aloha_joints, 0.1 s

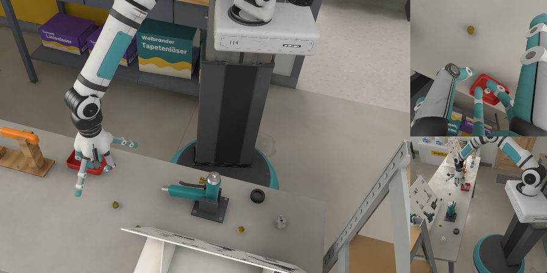R joints 46 59 81 1 40 78, 483 -439 895, 0 2 -100, -58 -82 -2, 33, tips 0 -25 147, 113 -36 129, 14 20 146, -15 20 146, -113 -37 129. Torso joints 820. Base. Camera 1163 -165 1779, -68 3 -73, -1 100 6
[0.811, 1.035, 1.414, 0.023, 0.705, 1.356, 0.21, 0.000, -0.025, 0.147, 0.113, -0.036, 0.129, 0.014, 0.020, 0.146, -0.015, 0.020, 0.146, -0.113, -0.037, 0.129, 0.820, 0.000, 0.000, 0.000]

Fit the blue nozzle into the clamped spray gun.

[0.754, 1.047, 1.380, 0.053, 0.737, 1.547, 0.21, 0.000, -0.024, 0.147, 0.112, -0.036, 0.130, 0.014, 0.020, 0.146, -0.014, 0.019, 0.146, -0.112, -0.036, 0.130, 0.820, 0.000, 0.000, 0.000]
